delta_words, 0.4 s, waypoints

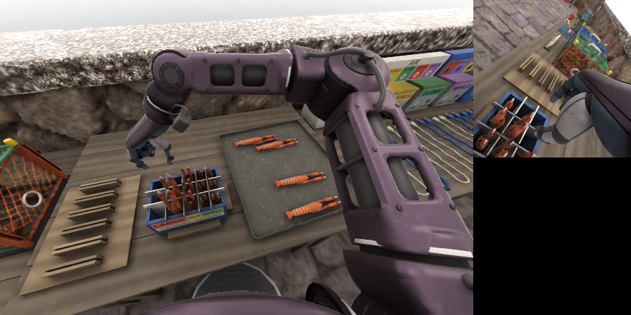R -181 282 220, 2 100 -8, -97 0 -25, 27, tips 13 12 104, 12 67 105, 6 36 62, -9 34 55, -18 34 49. Base. Head -1 50. Camera 521, 0 77 64, 100 0 0

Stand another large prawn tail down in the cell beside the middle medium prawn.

R right 5 down 61 near 6 tipaway 4 cw 1 tipleft 1t500500500i500500500m500500500r500500500l500500500 B500500500
